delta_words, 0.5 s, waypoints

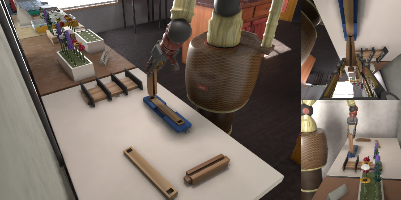R -5 438 888, -32 77 55, -86 0 -51, 35. Base. Camera 628, -2 56 83, 100 4 0

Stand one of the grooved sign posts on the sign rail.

R left 1 down 3 tipaway 0 close 35 B500500500
